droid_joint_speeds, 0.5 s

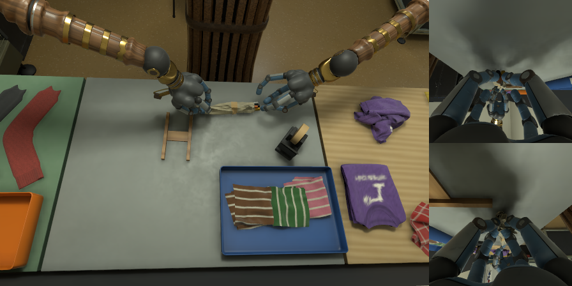R joints 60 78 -140 131 46 -34 -48, 370 -97 34, 1 51 -86, -70 61 36, 3, tips 0 -9 180, 13 4 180, -2 13 177, -15 2 179. L joints 91 70 -143 130 71 -30 -91, 341 150 41, 10 -70 -71, 63 60 -50, 47, tips 0 17 179, 18 0 179, 0 -50 179, -49 0 179. Torso joints 427. Base. Camera 824 -112 800, -37 7 -93, 1 100 7

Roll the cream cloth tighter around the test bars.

[0.00, 0.00, 0.00, 0.00, 0.00, 0.00, 0.00, 1.00, 0.000, 0.000, 0.000, 0.000, 0.000, 0.000, 0.000, 0.000, 0.000, 0.000, 0.000, 0.000, -0.01, -0.02, -0.01, -0.03, -0.01, 0.01, -0.01, 0.76, 0.000, 0.000, 0.000, 0.000, 0.000, 0.000, 0.000, 0.000, 0.000, 0.000, 0.000, 0.000, 0.000, 0.000, 0.000, 0.000]
